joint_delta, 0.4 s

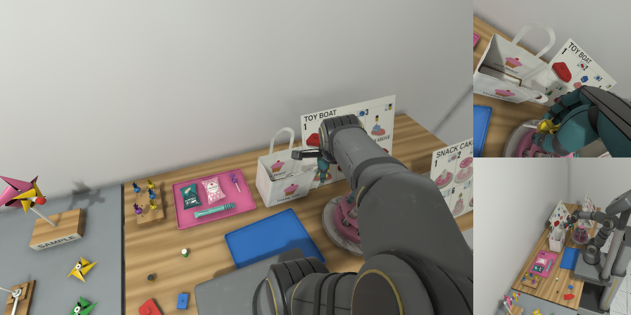R joints 9 -23 -25 134 -28 43 15, 290 -207 285, -24 -3 -97, 79 -59 -17, 18, tips 13 22 104, 18 53 106, 4 52 105. Torso joints 562. Base. Camera 13 133 772, 63 -22 -75, -33 -94 0

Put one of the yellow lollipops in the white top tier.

R577630394390519486513485t500504499i500496499m500498499 B500500500
